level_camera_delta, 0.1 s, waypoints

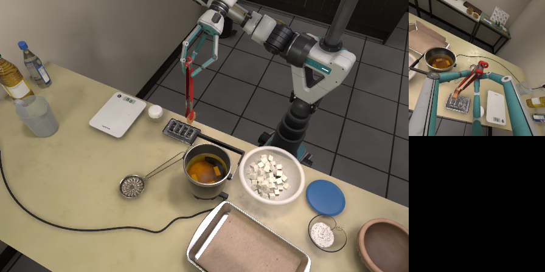R -35 659 714, -45 58 -67, -83 0 56, 8, tips 0 -23 198, 3 1 198, -3 2 199. Base. Camera 1040, 3 82 57, 100 -3 0

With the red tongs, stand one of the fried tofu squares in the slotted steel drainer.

R494552520500495499525t500525492i468482481m534481479 B500500500
